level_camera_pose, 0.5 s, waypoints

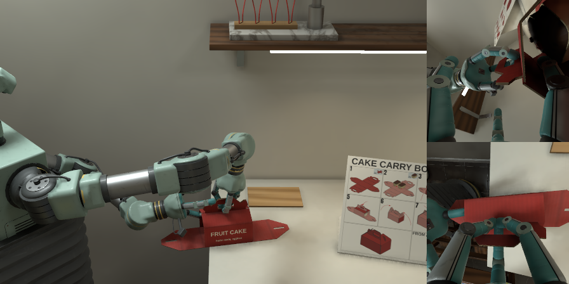R 32 1000 1399, -17 98 8, 88 19 -44, 0, tips 0 -9 146, 5 -1 144, -6 5 146. L -9 963 1403, 97 -23 11, 21 97 12, 142, tips 0 82 146, 71 -41 146, -72 -41 146. Base. Camera 1102, 0 48 88, 100 0 0
R508750600483598508588519456000t500500500i500500500m500500500 L498741601597477511521597512142t500500500i500500500m500500500 B500500500

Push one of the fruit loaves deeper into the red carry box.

R508750600483598508588519456040t500529479i467485470m534478467 L499743601597478511521597512142m501500500
